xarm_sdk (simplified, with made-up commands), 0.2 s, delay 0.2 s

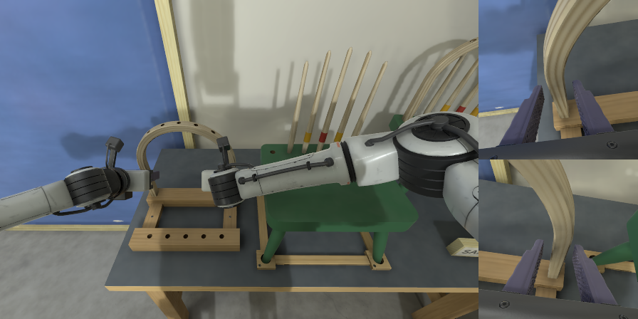R 615 20 127, 76 0 -65, 0 -100 0, 44. L 616 277 125, 75 0 -66, 0 -100 0, 44. Base. Head 0 42. Camera 154 0 604, 74 0 -67, 0 -100 0
right.set_servo_cartesian([615.2, 20.1, 127.1, 179.7, -49.1, 0.2])
right.set_gripper_position(293)
left.set_servo_cartesian([616.2, 277.2, 125.0, -179.7, -48.8, -0.2])
left.set_gripper_position(293)
base.move(0.0, 0.0, 0.0)
head.move(0.0, 42.0)

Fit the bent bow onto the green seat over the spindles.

right.set_servo_cartesian([632.2, 19.2, 116.4, 179.8, -49.2, 0.2])
left.set_servo_cartesian([633.0, 276.8, 114.5, -179.7, -48.9, -0.2])
base.move(-0.2, -0.1, 0.0)
head.move(-0.1, 41.9)
